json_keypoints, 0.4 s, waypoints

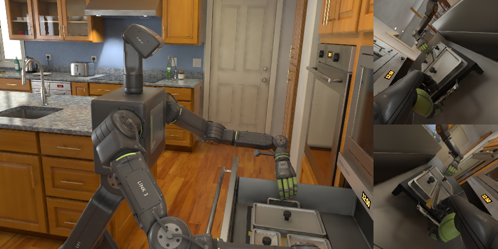R 549 -241 861, 19 19 -96, 1 98 19, 31, tips 15 24 124, 21 69 125, 4 70 125, -13 71 122, -28 73 109. L 573 217 877, 18 -22 -96, 7 98 -21, 31, tips 15 -24 125, 21 -70 125, 4 -70 125, -12 -70 122, -28 -72 109. Base. Camera 355 -984 1487, -15 95 -27, 99 16 2
{"right": {"points": [526.6, -263.1, 976.6, 548.6, -265.7, 855.9, 549.3, -215.5, 865.8], "thumb": [15.1, 23.6, 124.3], "index": [21.1, 69.4, 125.4], "middle": [4.5, 70.0, 125.3], "ring": [-12.9, 70.5, 121.9], "little": [-27.5, 72.7, 108.9]}, "left": {"points": [551.7, 242.8, 992.5, 574.5, 241.7, 871.9, 570.9, 191.6, 882.6], "thumb": [14.7, -23.6, 124.7], "index": [20.7, -69.7, 125.2], "middle": [4.0, -70.1, 125.3], "ring": [-12.4, -70.2, 121.9], "little": [-27.8, -72.4, 109.1]}, "base": [0.0, 0.0, 0.000]}

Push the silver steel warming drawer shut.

{"right": {"points": [528.8, -303.1, 1097.1, 544.3, -290.8, 976.0, 558.3, -244.7, 993.3], "thumb": [15.3, 23.9, 123.4], "index": [20.7, 69.7, 125.9], "middle": [4.5, 69.9, 125.4], "ring": [-13.0, 70.4, 121.9], "little": [-27.6, 73.5, 109.4]}, "left": {"points": [496.5, 259.5, 1088.3, 520.5, 226.3, 972.6, 532.6, 184.0, 998.6], "thumb": [14.6, -23.7, 124.7], "index": [20.6, -69.7, 125.2], "middle": [4.0, -70.4, 125.5], "ring": [-12.4, -70.1, 121.9], "little": [-27.7, -72.5, 109.1]}}
